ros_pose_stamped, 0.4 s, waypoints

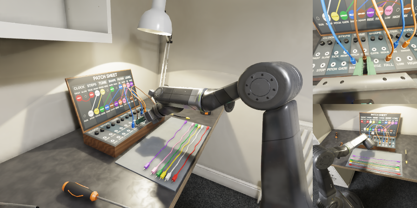R 731 79 824, 70 37 -61, 46 -89 0, 10. Camera 66 427 1183, 78 -52 -33, -54 -84 5
pose: {position: {x: 0.7308, y: 0.0788, z: 0.8238}, orientation: {x: -0.871, y: -0.214, z: -0.429, w: 0.107}}
gripper: {position: 0.0099}

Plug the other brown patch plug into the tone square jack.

pose: {position: {x: 0.7314, y: 0.0796, z: 0.8031}, orientation: {x: -0.879, y: -0.215, z: -0.413, w: 0.104}}
gripper: {position: 0.0000}
